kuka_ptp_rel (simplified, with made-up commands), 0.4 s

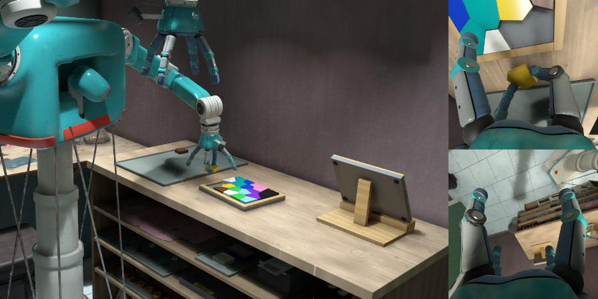R joints 108 59 -81 69 -69 105 125, 523 -294 504, 0 0 -100, 0 100 0, 126, tips 0 -73 123, 72 0 123, 0 72 123, -72 0 123. L joints -1 69 -25 116 -127 79 -50, 298 455 65, 4 9 -99, 8 -99 -9, 29, tips 0 21 123, 83 0 118, 0 -21 124, -84 0 117. Torso joints 579. Base. Camera 985 -1274 676, -33 90 -28, 93 36 5

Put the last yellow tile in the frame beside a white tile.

R: PTP_REL {A1 -0.03, A2 0.08, A3 0.01, A4 0.22, A5 0.01, A6 -0.07, A7 0.12}
L: PTP_REL {A1 11.57, A2 -5.49, A3 -8.71, A4 -7.44, A5 -1.87, A6 1.75, A7 -22.65}
L: GRIP(14.3)
